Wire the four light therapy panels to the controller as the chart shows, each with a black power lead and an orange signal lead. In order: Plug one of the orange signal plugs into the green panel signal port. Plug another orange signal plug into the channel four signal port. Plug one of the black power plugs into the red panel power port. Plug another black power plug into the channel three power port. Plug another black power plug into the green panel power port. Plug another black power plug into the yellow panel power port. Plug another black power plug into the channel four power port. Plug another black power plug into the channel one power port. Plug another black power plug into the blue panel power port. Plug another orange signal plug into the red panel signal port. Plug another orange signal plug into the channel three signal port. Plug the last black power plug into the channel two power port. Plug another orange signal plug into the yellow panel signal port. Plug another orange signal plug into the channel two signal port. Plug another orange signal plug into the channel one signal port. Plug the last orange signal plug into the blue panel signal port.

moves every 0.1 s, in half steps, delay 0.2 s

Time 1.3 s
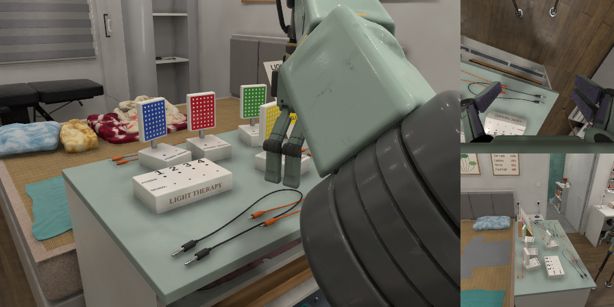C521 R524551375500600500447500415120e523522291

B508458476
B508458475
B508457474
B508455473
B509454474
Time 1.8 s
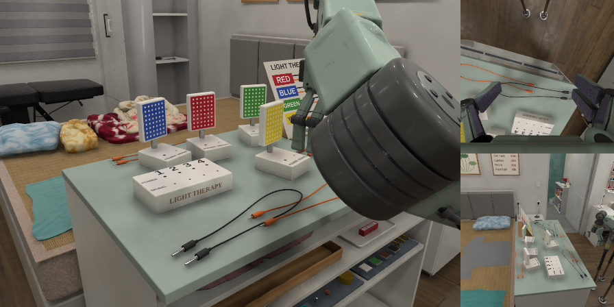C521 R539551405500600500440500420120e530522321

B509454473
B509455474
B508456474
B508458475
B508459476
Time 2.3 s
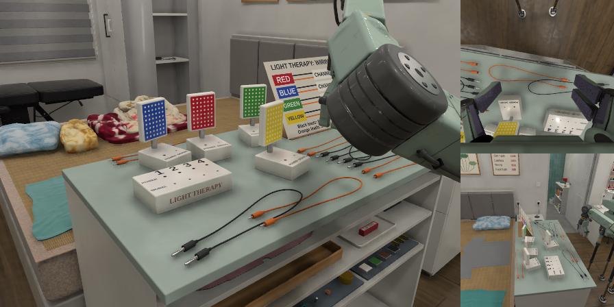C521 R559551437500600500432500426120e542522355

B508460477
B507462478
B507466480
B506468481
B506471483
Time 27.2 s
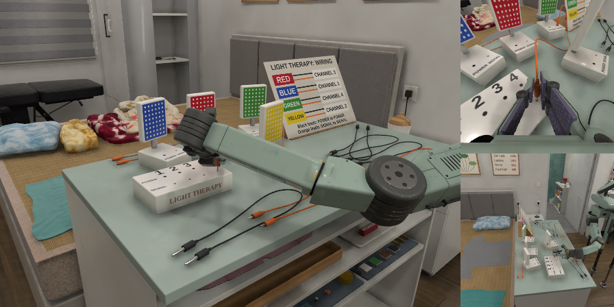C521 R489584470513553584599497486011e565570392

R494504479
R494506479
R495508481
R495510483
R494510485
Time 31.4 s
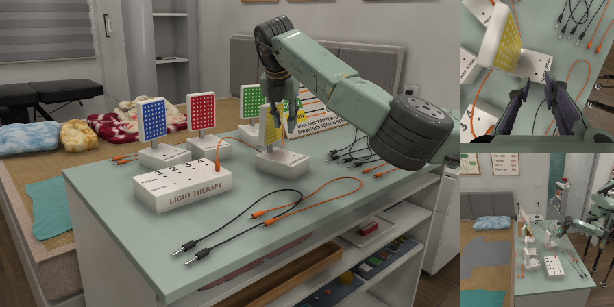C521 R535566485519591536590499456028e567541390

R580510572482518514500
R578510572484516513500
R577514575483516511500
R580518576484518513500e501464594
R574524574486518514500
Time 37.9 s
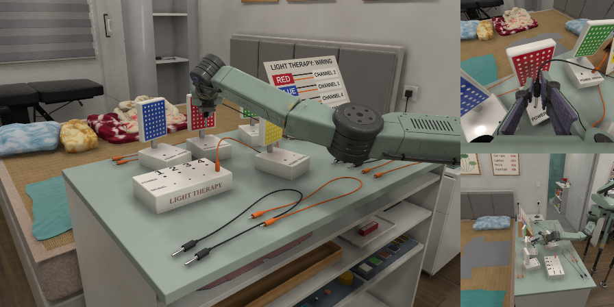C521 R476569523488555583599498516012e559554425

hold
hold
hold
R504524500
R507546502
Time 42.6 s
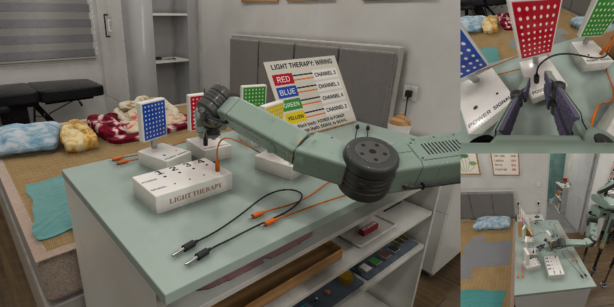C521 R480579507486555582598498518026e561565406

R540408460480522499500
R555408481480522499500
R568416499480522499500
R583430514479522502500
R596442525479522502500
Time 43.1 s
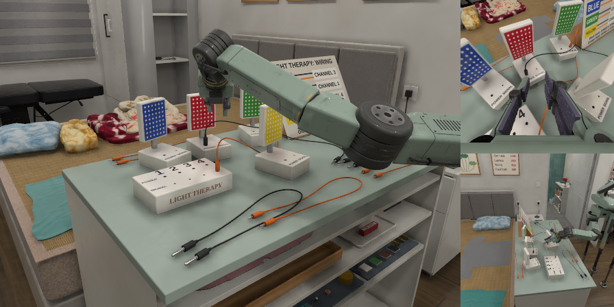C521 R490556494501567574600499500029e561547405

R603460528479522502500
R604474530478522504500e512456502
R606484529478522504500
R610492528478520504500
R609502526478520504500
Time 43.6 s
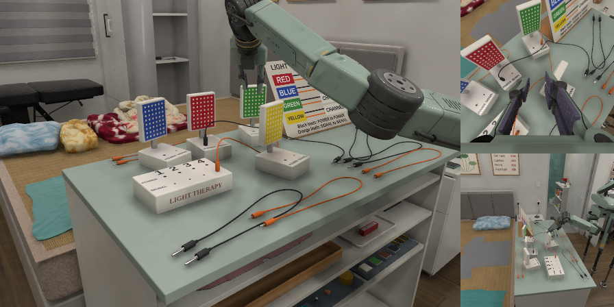C521 R514543500511580559598500482029e564534406

R608510524479520506500
R608520524477520507500
R608526522478518509500
R605536521478518509500
R598542519478518509500
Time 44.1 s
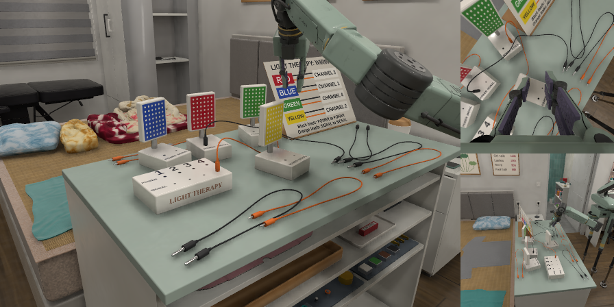C521 R543544507515591539594500465029e566526408

R594554519476518510500
R589566519477518511500
R573578516477518513500e489516549
R557586514478516515500e487526555
R542596514478516515500
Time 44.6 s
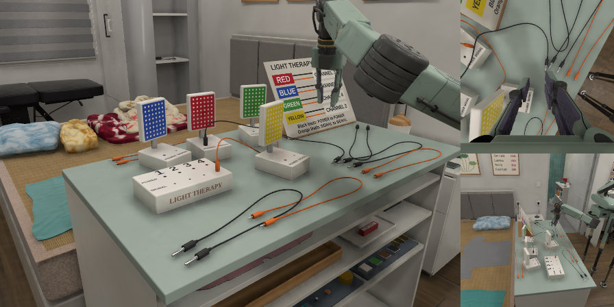C521 R569557513509598516587500450029e567522416

R530598510480516514500
R517580504485512512500
R506558500488508509500
R502530499
hold
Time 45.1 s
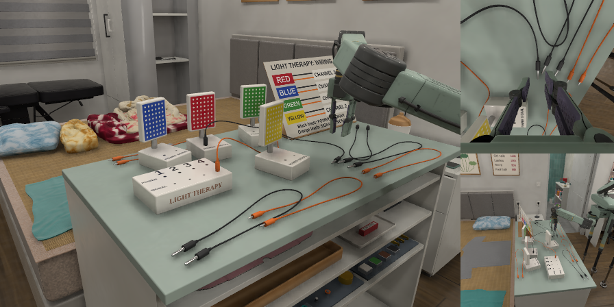C521 R579581515497600497579500438029e564527429

hold
hold
R487528484
R473556465502498499500
R471568460503496497500
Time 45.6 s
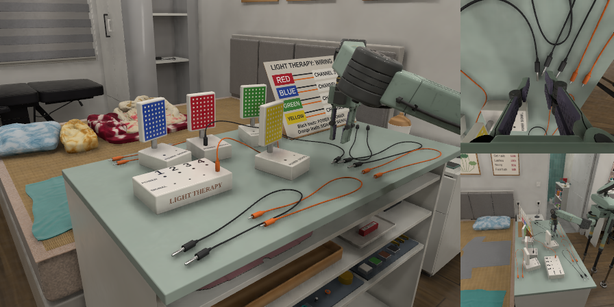C521 R579585515495600494578500437029e564527430

R479560469503496497500
R489546483
R496530495
R500514500
R501506504
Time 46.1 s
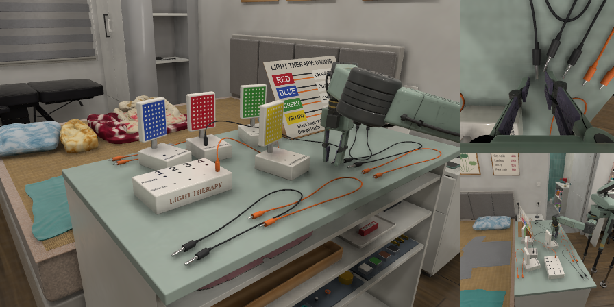C521 R574601508497600496579500439029e562535421

R509502512
R517500521
R522500528
R520500529
R522500528
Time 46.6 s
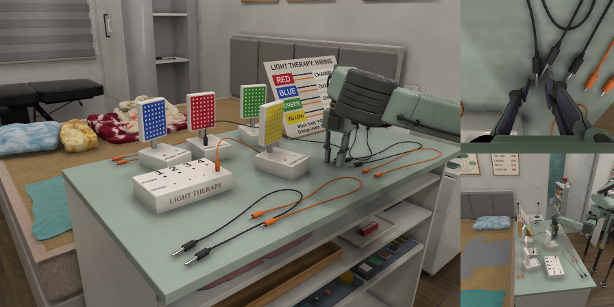C521 R576602511497600495579500439029e561536424

R521500526
R521500526
R519500527
R514502518
hold
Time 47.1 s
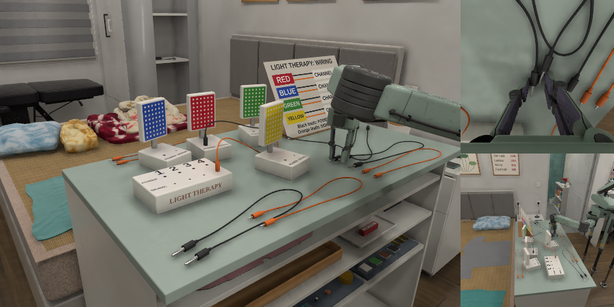C521 R582602518497600495579500439029e562536432

hold
R499500498502500499471
hold
R500500500
hold
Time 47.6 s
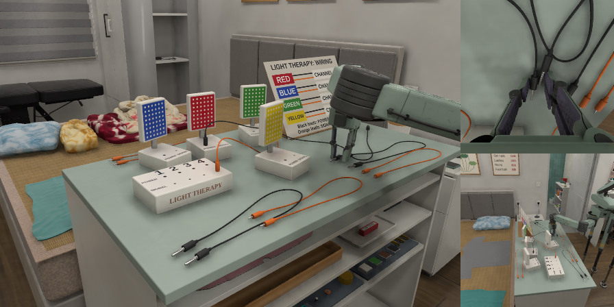C521 R583602520497600496579500439028e562536435

hold
hold
hold
hold
hold
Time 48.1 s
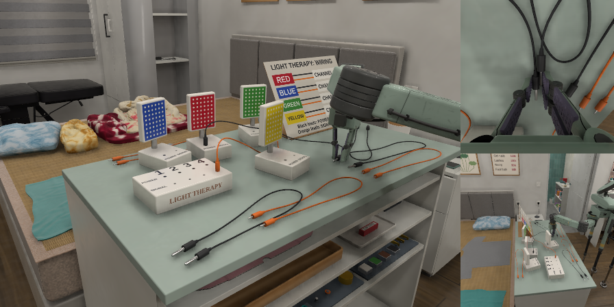C521 R583602520497600496579500439018e562536435

hold
hold
hold
hold
hold
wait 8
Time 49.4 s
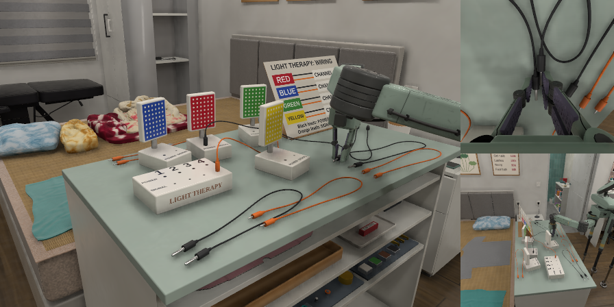C521 R583602520497600496579500439018e562536435

hold
hold
hold
hold
hold
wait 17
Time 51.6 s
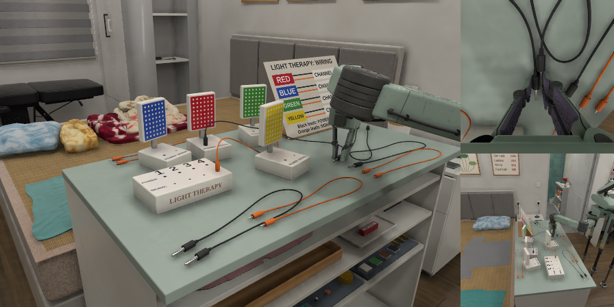C521 R583602520497600496579500439018e562536435

hold
hold
hold
hold
hold
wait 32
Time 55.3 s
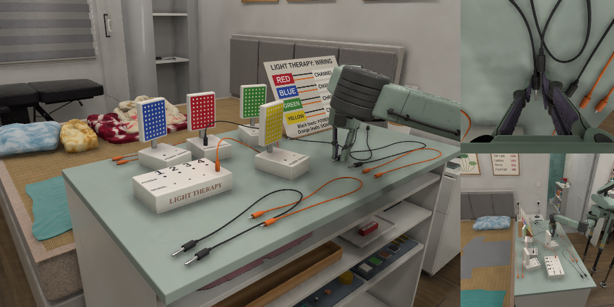C521 R583602520497600496579500439018e562536435

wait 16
R488500485
R475498469
R466498458
R465500456
R470500462
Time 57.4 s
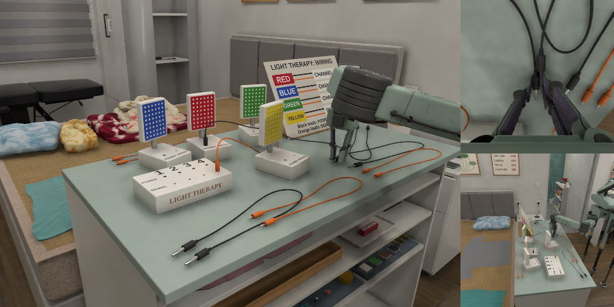C521 R579602515497600496579500439018e562536431

R477500470498500501510
R487500484498500501506
hold
hold
R501500502
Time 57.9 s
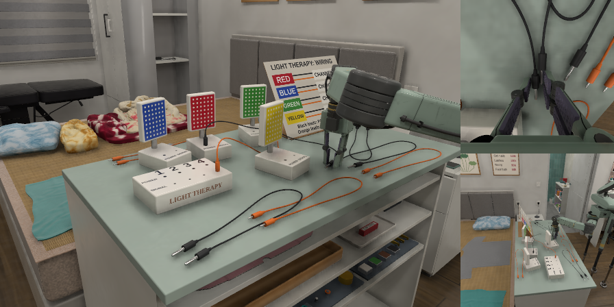C521 R574602508497600496579500439025e561536421

R506500509
R511500517
R517500528
R524500534
R527500537
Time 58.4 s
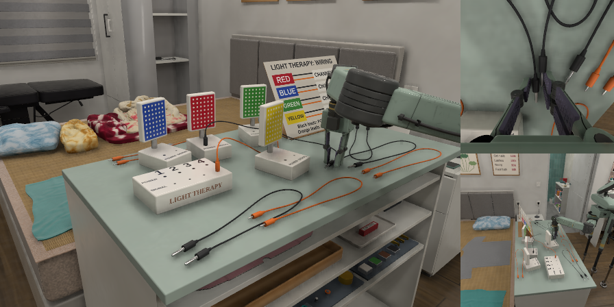C521 R575602510497600496579500439024e561536423

R525500531
R514500518
R503500503
R490500487
R479500474
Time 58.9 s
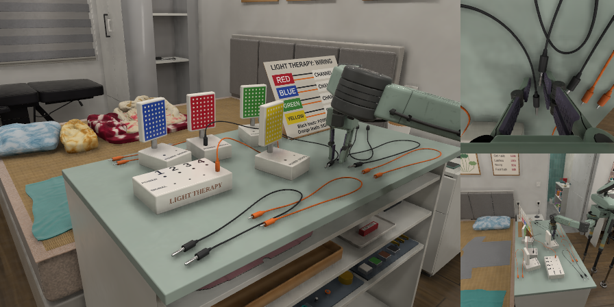C521 R580602517497600495579500439024e562536432

R475500469
R477502475
R486502486
hold
hold
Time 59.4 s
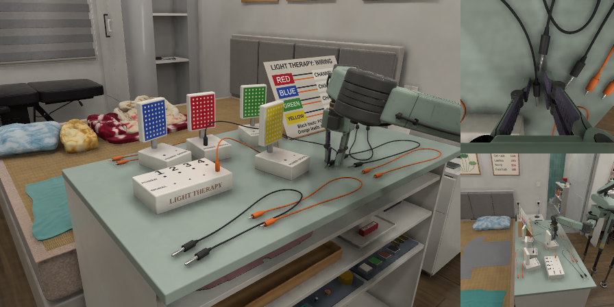C521 R575602511497600496579500439024e561536425

hold
hold
R501502497500498500476
hold
R500500500500500500500
hold
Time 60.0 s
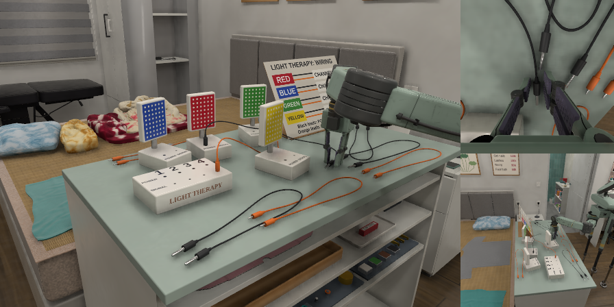C521 R575602511497600496580500440023e561536425

hold
hold
hold
hold
hold
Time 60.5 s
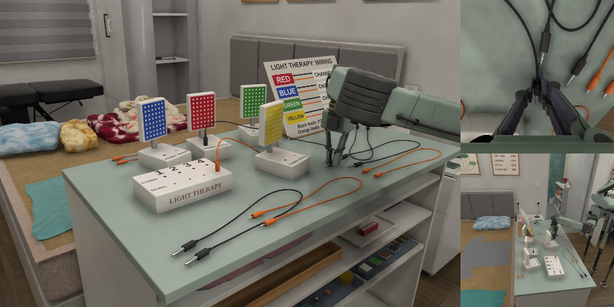C521 R575602511497600496580500439013e561536425

hold
R498478501502498499500
R497452503503496497500
R496422506507492495500
R492404512510490494500
R485394517515486490500
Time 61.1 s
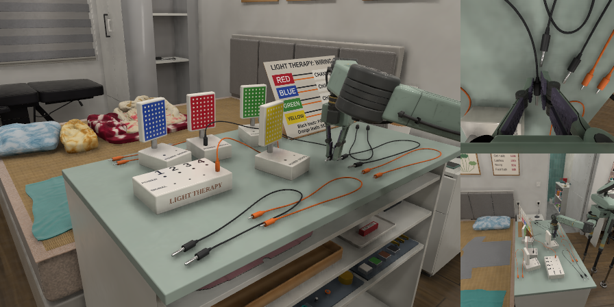C521 R575596511498600498581500441013e562534424

R479394523516482487500
R472398526518482486500
R465402531519482488500
R453406534520480490500
R445414535520480492500
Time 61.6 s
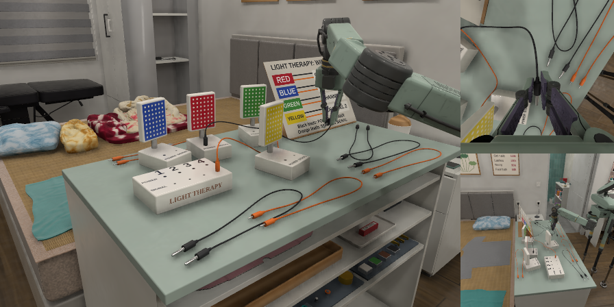C521 R569568517507599513588499453013e564527421

R435420532520482492500
R425426528520482492500
R416434520521480494500
R408444513522480496500
R400454503522480496500
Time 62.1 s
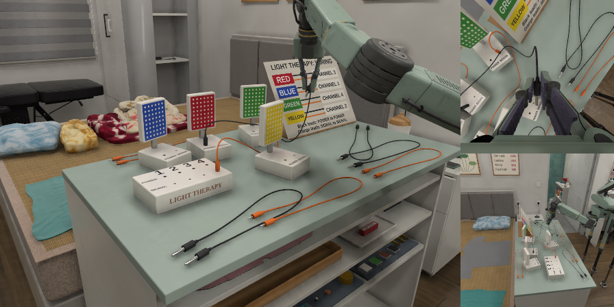C521 R553546525512594532595499469013e565524424

R398462491522480496500
R396474477522480496500
R398484465521482498500
R400494454521482498500
R404502448521480498500
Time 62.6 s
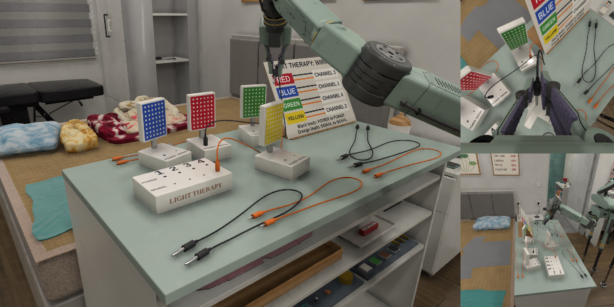C521 R526536522509585551599498486013e565525424

R409510439521480498500
R416514434520482501500
R419520426520482501500
R428524425520482501500
R431532422520482501500
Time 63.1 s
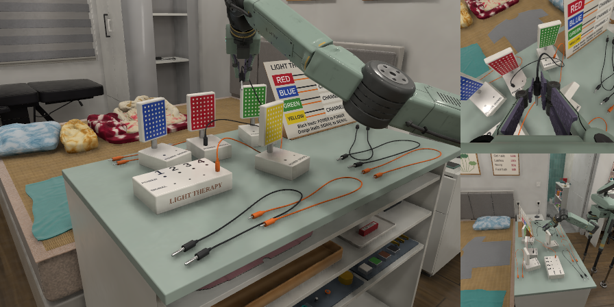C521 R502537506499574567600499502013e563533414

R435536422520482501500
R436544420519480503500
R441550422519482503500
R445560427519482503500
R451570436519482503500
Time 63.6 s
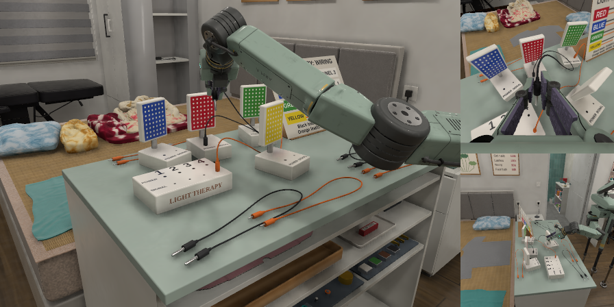C521 R485547485486561578598499519013e564546397

R456582455519482505500
R461588472517482506500
R474574495513486506500
R485552506510490503500
R493526509
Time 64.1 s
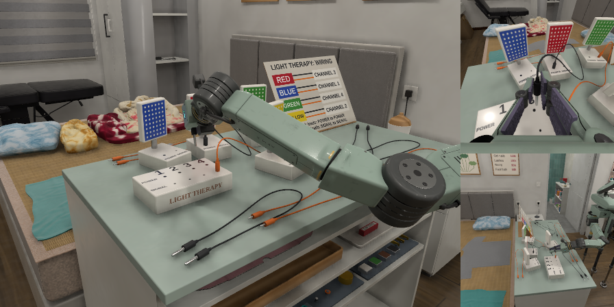C521 R473567472471547583594498534013e568566386

R497510503
hold
hold
hold
R500524500
R502548499
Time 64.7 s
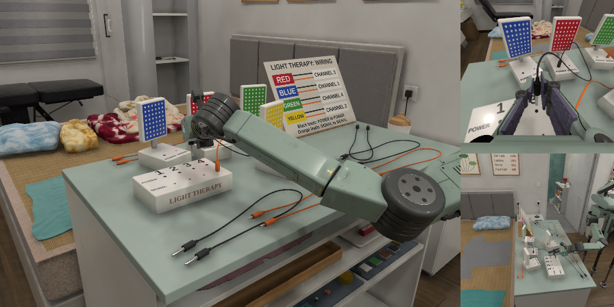C521 R472572474468544584593498537013e569572385

R502546499
R500526500
R500514500
R500512500
R499512498500498500500
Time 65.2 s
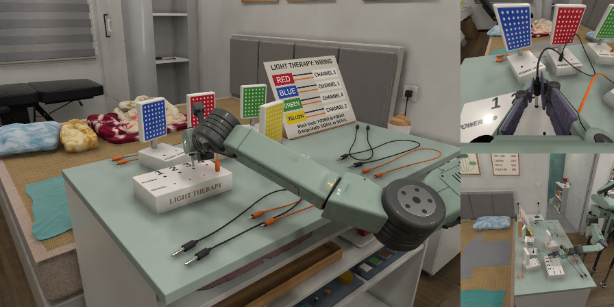C521 R472580474468544584593498537013e570577385

R500510496
R501506491
R502504484
R503504481
R503506481
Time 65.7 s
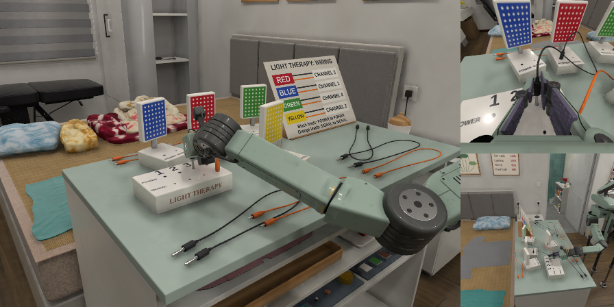C521 R472582473467543584593498537013e571579384

R503508481
R502510484
R501512487
R500508489
R501514491
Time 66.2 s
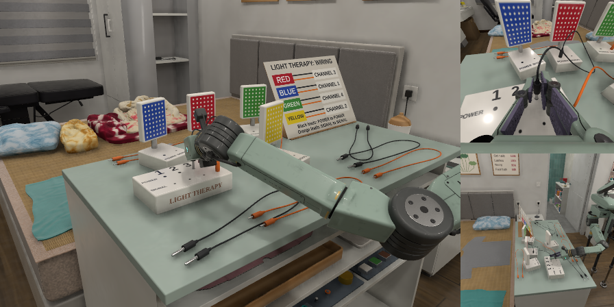C521 R473582470467543584593497537013e572580382

R500520494
R499522496
R497528497
R497526497
R497532497
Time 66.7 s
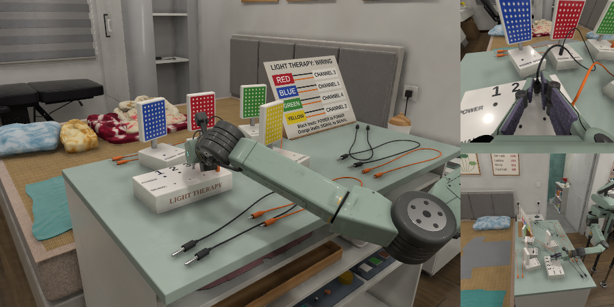C521 R474585469467543584593498537013e573581381

R497538497
R497544497
R498540501
R497526503
hold
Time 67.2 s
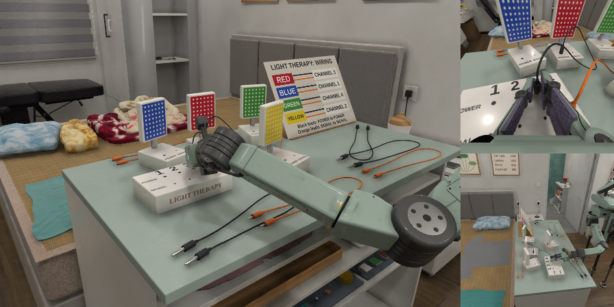C521 R473587469467541585593498537013e574583381

hold
hold
hold
R500510500
R500502500496500500513
R501500497
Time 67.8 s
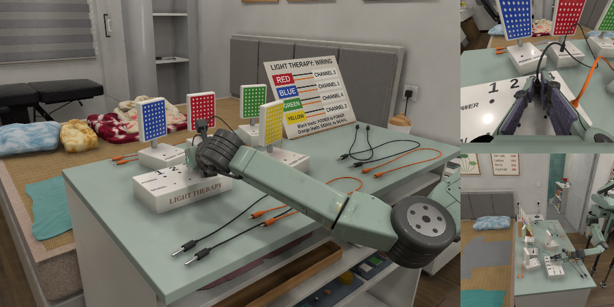C521 R473588469467542584593498538013e574583382

hold
hold
hold
hold
R501498497
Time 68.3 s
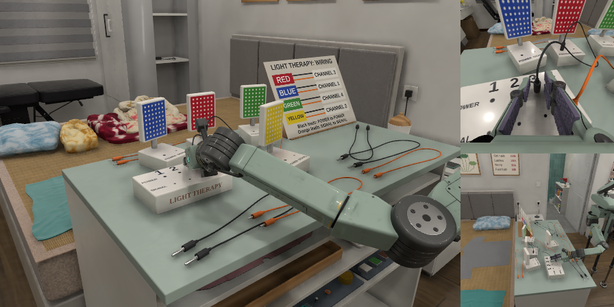C521 R474588469467544584593498537026e574583381

R506490483
R514476460499502498500
R527458438495506498503
R539444431488512496503
R558436458481518495500
R579436493474524493500
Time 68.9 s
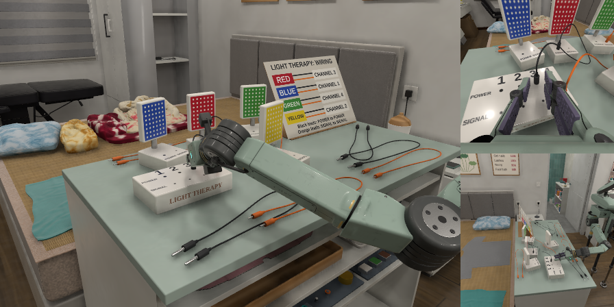C521 R478581459470546583594498535029e576580376

R590450527471526492500
R593464545469526493500
R598474558470528495500
R600480564471530497500
R598488562469528497500
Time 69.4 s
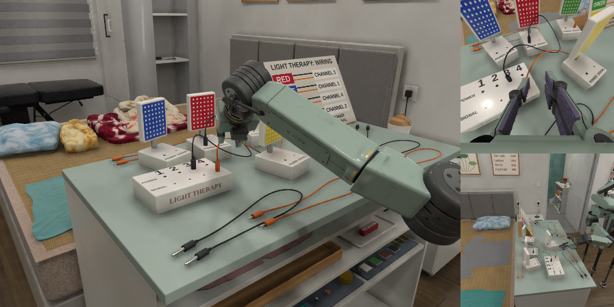C521 R499568462489567574599499516029e576564371

R598490562470528499500
R598492562472528500500
R598496562473528502500
R598500562471530503500
R595500561472528505500
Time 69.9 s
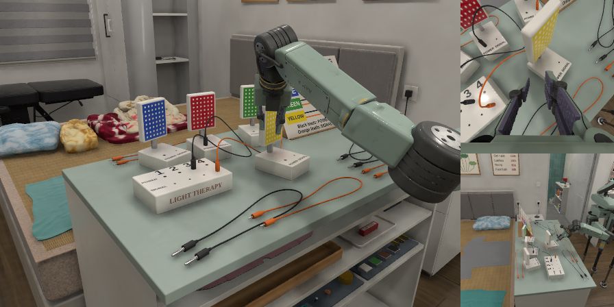C521 R525565478505584554600499491029e572550378

R595502561474528506500
R594504559475528508500e484450564
R595508561475530508500e487450570
R593510560478528509500
R595514561478530511500
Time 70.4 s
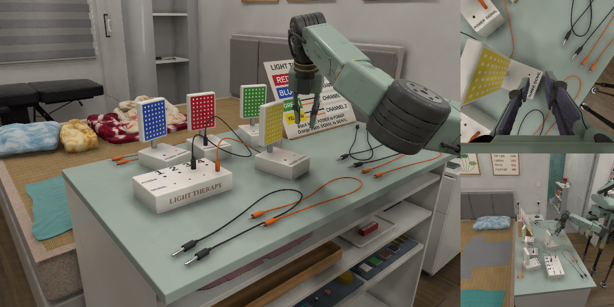C521 R550566495511595529594500466029e567537393

R593516560479530513500
R591522563479528513500
R586532561482528514500
R577548558482530516500
R564562554484528515500
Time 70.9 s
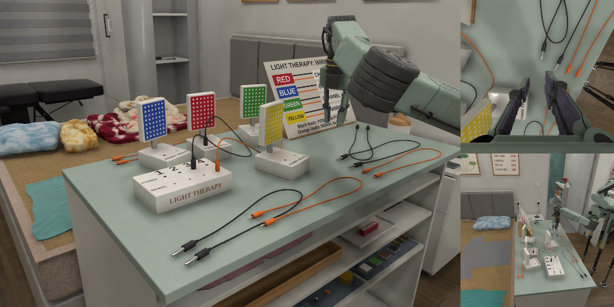C521 R575570512505600507582500442029e565526416

R542562535487522511500
R517550517492516507500
R504528505498508505500
hold
hold
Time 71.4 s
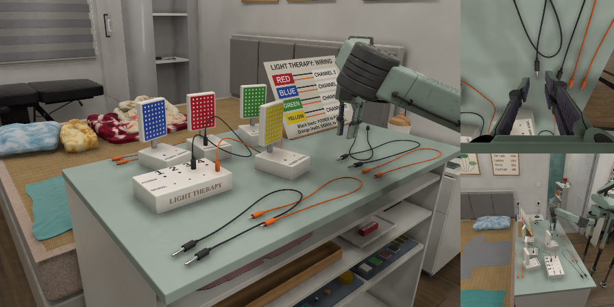C521 R586584521495600495568500427029e565526437

hold
hold
R500528500501498497500
R502556499501494497500
R503570501501492497500
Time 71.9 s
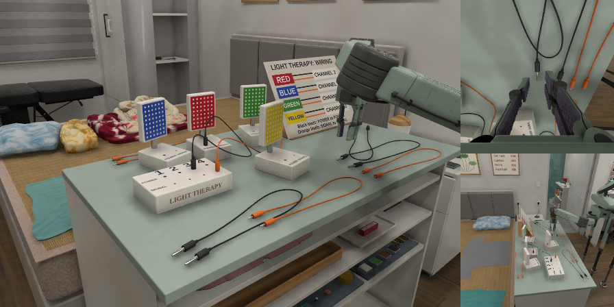C521 R586585522494600495568501427029e565526438

R503566501501494497500
R500548500501496497500
R500528500502498499500
R500514500
R503506501
